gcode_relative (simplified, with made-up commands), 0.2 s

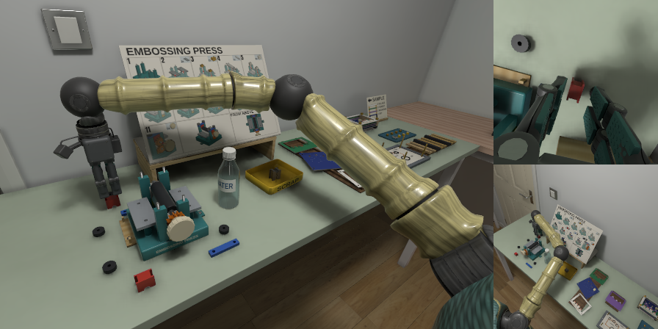R 898 -212 66, 0 0 -100, 78 -63 0, 36. Base. Camera 395 201 458, 25 -83 -49, -95 -31 5

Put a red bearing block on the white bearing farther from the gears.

G91 G1 X0.3 Y-0.5 Z-16.5 A0.0 B0.0 C0.0 S31.8
